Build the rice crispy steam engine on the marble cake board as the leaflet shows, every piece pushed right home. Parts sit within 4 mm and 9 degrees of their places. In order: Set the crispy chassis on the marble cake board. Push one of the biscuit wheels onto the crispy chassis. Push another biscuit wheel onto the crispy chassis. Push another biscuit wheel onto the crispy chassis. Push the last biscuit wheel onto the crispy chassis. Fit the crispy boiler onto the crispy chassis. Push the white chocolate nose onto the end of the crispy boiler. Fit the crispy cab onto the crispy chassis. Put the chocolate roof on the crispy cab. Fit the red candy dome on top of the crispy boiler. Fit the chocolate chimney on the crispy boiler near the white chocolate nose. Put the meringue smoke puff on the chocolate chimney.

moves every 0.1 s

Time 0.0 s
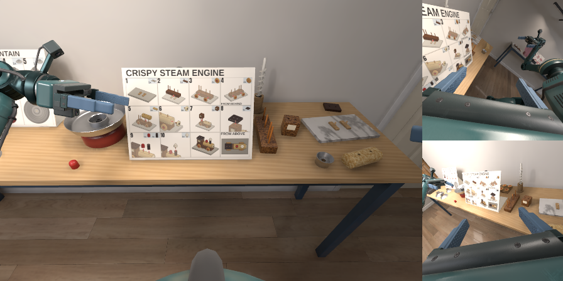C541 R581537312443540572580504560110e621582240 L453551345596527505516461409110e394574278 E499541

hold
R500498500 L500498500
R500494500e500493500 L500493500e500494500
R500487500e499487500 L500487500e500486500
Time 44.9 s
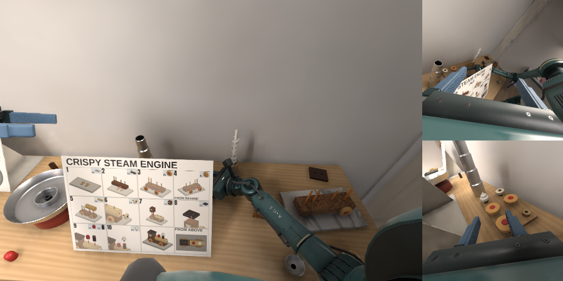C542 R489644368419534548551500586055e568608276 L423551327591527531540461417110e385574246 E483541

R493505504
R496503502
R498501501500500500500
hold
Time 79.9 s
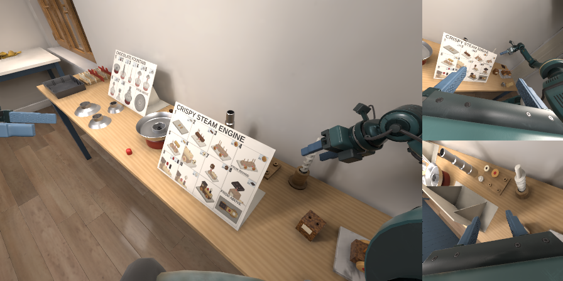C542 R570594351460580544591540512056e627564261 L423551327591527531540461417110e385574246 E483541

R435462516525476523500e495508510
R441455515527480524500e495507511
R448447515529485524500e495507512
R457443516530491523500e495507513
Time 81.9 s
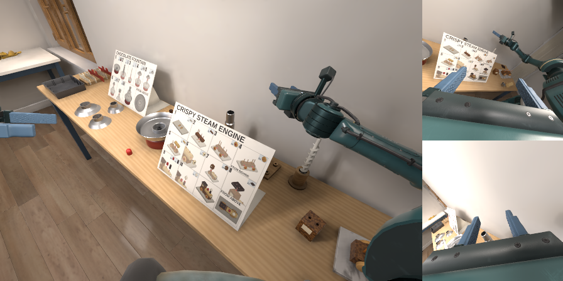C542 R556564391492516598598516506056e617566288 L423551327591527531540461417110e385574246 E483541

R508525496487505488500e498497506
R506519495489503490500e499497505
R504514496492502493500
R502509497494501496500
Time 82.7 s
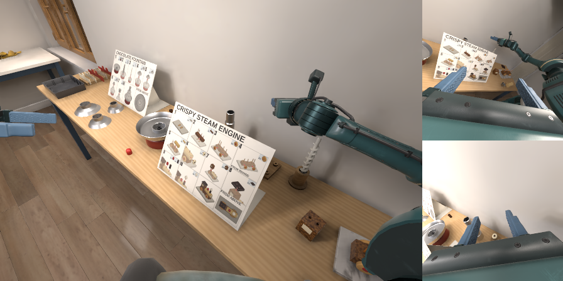C542 R559574389502535594600500498056e617565290 L423551327591527531540461417110e385574246 E483541

hold
R500508500
R500521500
R500536500
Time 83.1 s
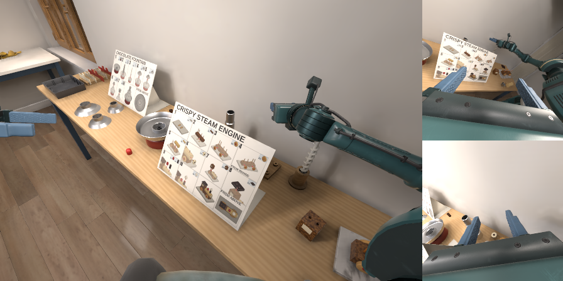C542 R559580389502534594600500498056e617566289 L423551327591527531540461417110e385574246 E483541

R499548500
R499556499
R500559499
R501558499
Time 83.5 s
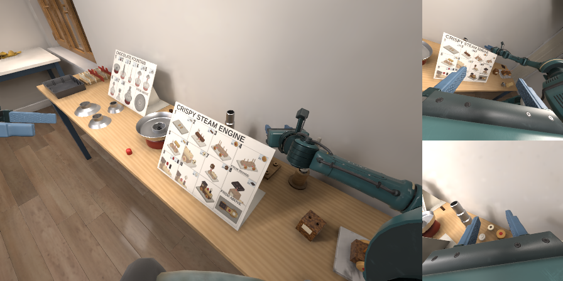C542 R559603389501534594600500498056e613575286 L423551327591527531540461417110e385574246 E483541

R500559499
R500560499
R500559499
R500556499e475529489
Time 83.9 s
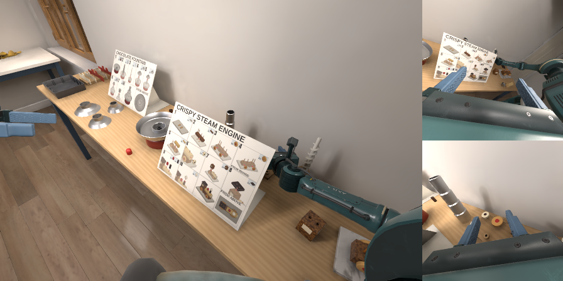C542 R559628389501534594600500499056e606587282 L423551327591527531540461417110e385574246 E483541

R500551500
R501543502
R500531506
R500518509
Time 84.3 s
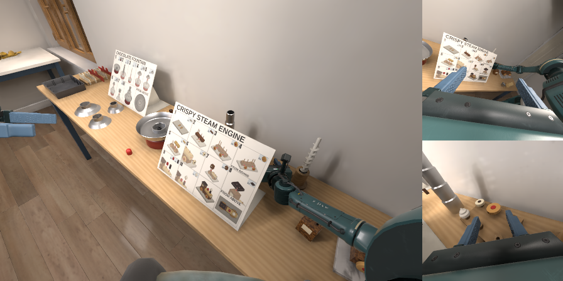C542 R559644391501534594600500499056e596596279 L423551327591527531540461417110e385574246 E483541

R500509509
R501504507
R501501504
R500500502
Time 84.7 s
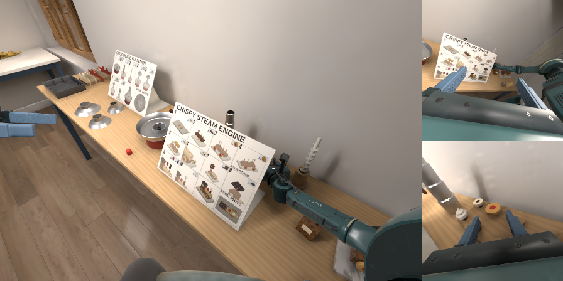C542 R559646393501534594600500499056e593597281 L423551327591527531540461417110e385574246 E483541

R500500501
hold
hold
R500500500
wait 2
R500501509
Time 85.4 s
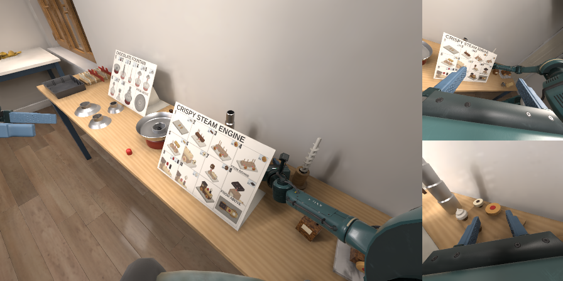C542 R559646394501534594600500499056e593597282 L423551327591527531540461417110e385574246 E483541

R501503519
R501505525
R501506525
R501505520
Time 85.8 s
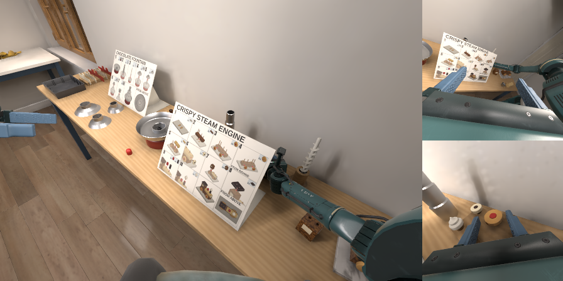C542 R560648404501534594600500499056e586597288 L423551327591527531540461417110e385574246 E483541

R500504514
R500503507
hold
hold
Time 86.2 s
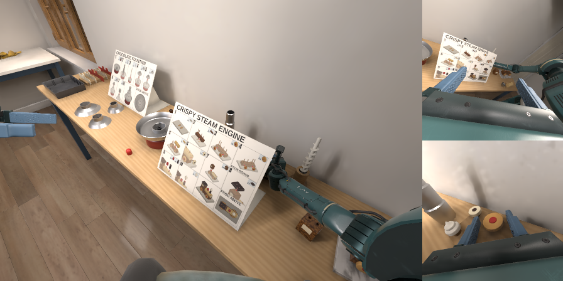C542 R560648407501534594600500499056e582597291 L423551327591527531540461417110e385574246 E483541

R499500499499500500493
hold
R500500500500500500493
R500500501500500500493
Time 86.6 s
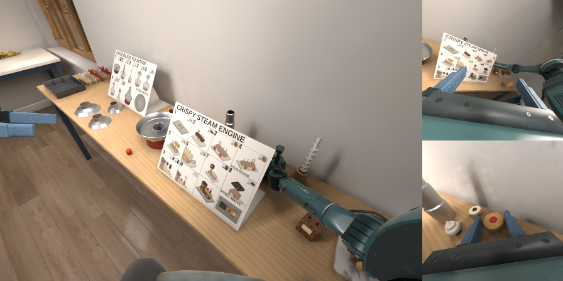C542 R560649407501534594600500499044e583597291 L423551327591527531540461417110e385574246 E483541

hold
R500500500500500500493
hold
R500500500500500500493
R500500500
hold
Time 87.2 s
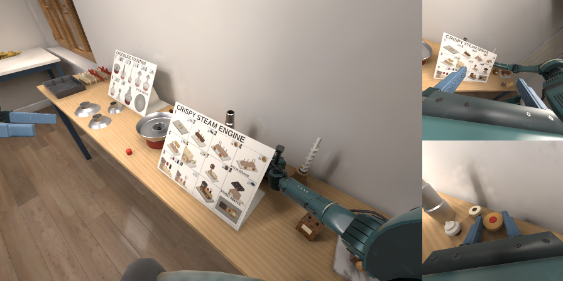C542 R560649407501535594600500499042e583597291 L423551327591527531540461417110e385574246 E483541

hold
R500493499
R500484497
R501477491
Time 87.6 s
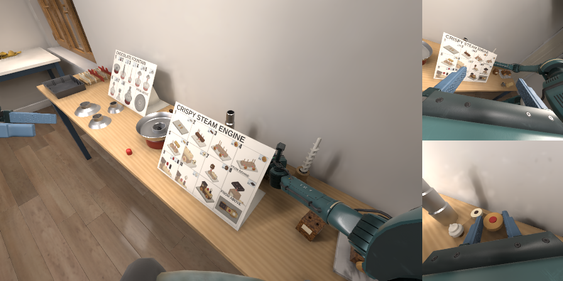C542 R560644406501535594600500498042e585596291 L423551327591527531540461417110e385574246 E483541

R500473482501500500500
R499472472
R499471465500500500500
R501469462498500499500
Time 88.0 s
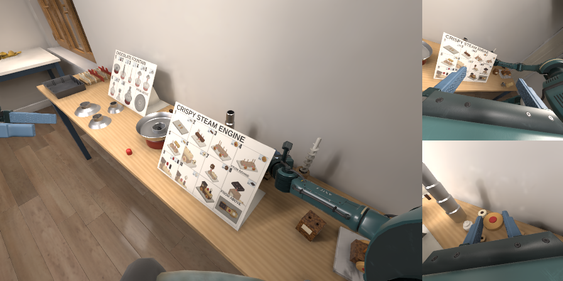C542 R559632393502535594600500498042e599592284 L423551327591527531540461417110e385574246 E483541

R504467462494499496500
R508469465488497492500
R512471467482496489500
R517476469476494487500
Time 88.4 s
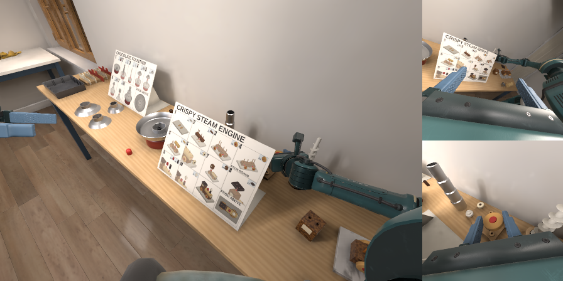C542 R563620377503553585599488504042e615576282 L423551327591527531540461417110e385574246 E483541

R521480469472492486500
R525482468471491486500
R526484466471489487500
R525485464472488489500
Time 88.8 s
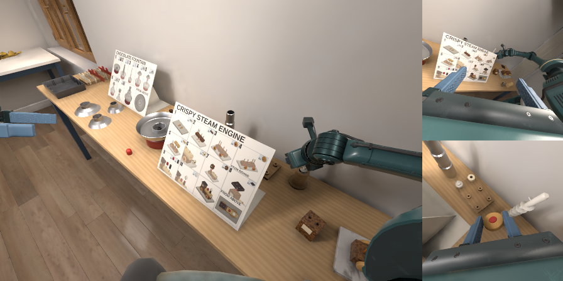C542 R574614363506582557593474527042e625552284 L423551327591527531540461417110e385574246 E483541

R524486463474489491500
R521488467479491493500
R517490473485493495500
R510494485492497498500
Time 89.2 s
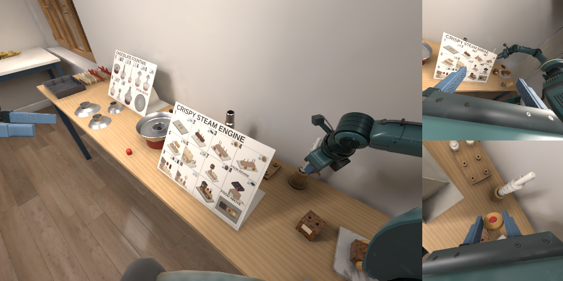C542 R581610350509593535586475544042e628538280 L423551327591527531540461417110e385574246 E483541

hold
hold
R500500501
B500500499
B497498491
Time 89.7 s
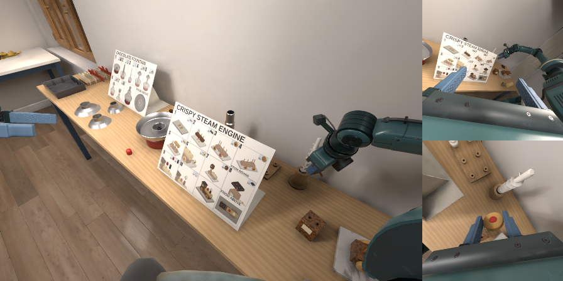C542 R582609349509594533586476545042e628537280 L423551327591527531540461417110e385574246 E483541

B492496475
B487493457
B483491443
B480490435
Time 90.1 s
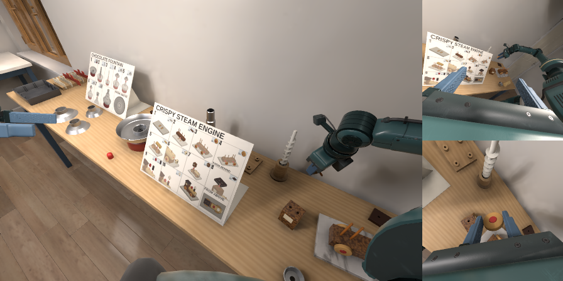C542 R582609349509594533586476545042e628537280 L423551327591527531540461417110e385574246 E483541

B480490434
B481490437
B485492448
B489494461
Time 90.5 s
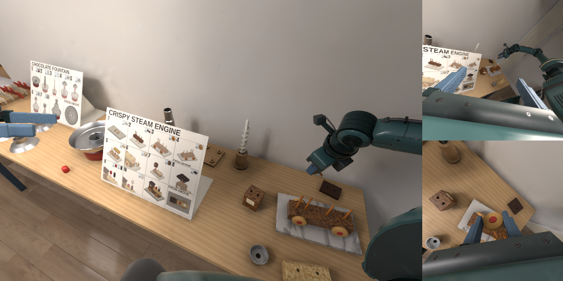C541 R582609349509594533586476545042e628536280 L423551327591527531540461417110e384574246 E483541

B494497480
B498497489
B501492483
B502485465
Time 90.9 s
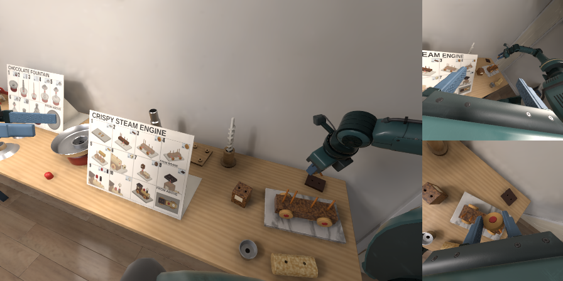C541 R582609349510594533586475544042e629537280 L423551327591527531540461417110e386574247 E483541

B502478448
B502474438
B502472435
B502473436
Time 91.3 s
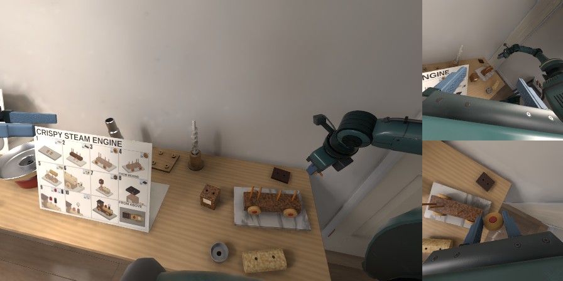C542 R582609349509594533586476545042e628537280 L423551327591527531540461417110e385574246 E483541

B502476445
B501482458
B501489474
hold
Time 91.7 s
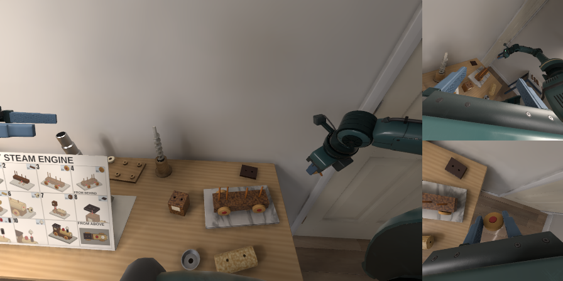C542 R582609349509594533586476545042e628536280 L423551327591528531540461417110e384574246 E483541

hold
hold
hold
hold
